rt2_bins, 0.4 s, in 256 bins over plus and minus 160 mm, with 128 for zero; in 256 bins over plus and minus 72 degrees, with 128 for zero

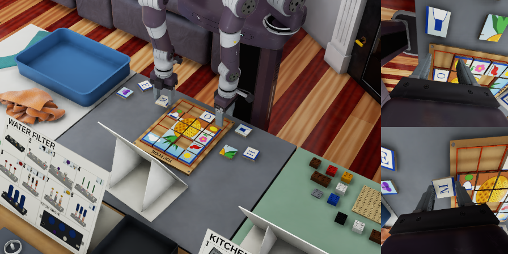R 294 -145 65, 0 0 -100, -12 99 0, 50. L 244 99 57, 0 -1 -100, 100 -1 0, 62. Base. Camera 1512 750 1389, -60 -38 -70, -56 83 3

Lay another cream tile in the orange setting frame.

0 112 167 126 128 128 187 130 111 169 124 128 128 127 87 128 128 128
